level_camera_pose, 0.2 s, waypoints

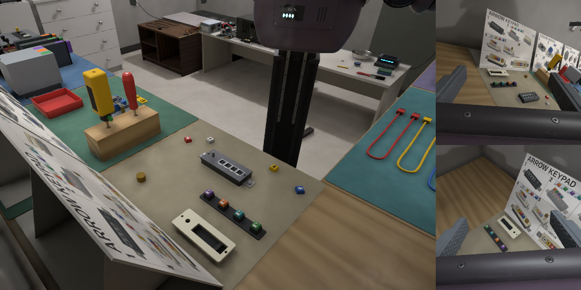R -85 98 564, 16 50 -85, -98 -1 -19, 110. L 423 228 389, -98 7 -20, -21 -39 90, 110. Camera 501, 0 60 80, 100 0 0
R479525391516550415402499481110 L606557347402507480479461590110

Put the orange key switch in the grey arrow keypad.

R480527390518551416402499479070
